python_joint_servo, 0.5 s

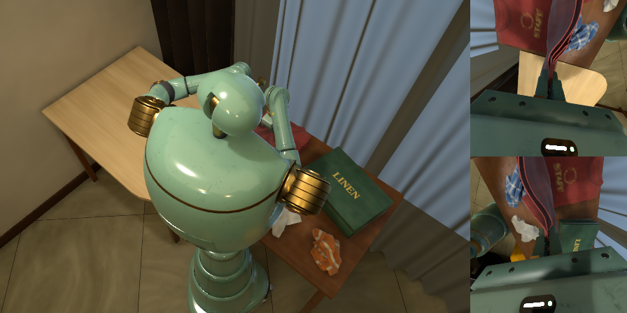R joints 29 -11 -35 84 129 142 83, 427 2 395, 10 -1 -100, 98 -19 10, 6. L joints 46 31 -57 94 87 -114 -14, 460 173 395, 10 -2 -100, -98 19 -10, 6. Torso joints 663. Base. Camera -454 -286 1615, 48 25 -84, 49 -87 2
right.servo_j([0.513, -0.192, -0.610, 1.468, 2.252, 2.479, 1.449])
right.gripper.move(0.006)
left.servo_j([0.805, 0.533, -0.993, 1.632, 1.526, -1.992, -0.247])
left.gripper.move(0.006)
torso.move(0.663)
base.move(0.000, 0.000, 0.000)

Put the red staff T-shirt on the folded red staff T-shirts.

right.servo_j([0.510, -0.195, -0.618, 1.414, 2.314, 2.380, 1.531])
right.gripper.move(0.005)
left.servo_j([0.776, 0.527, -0.984, 1.600, 1.464, -1.932, -0.315])
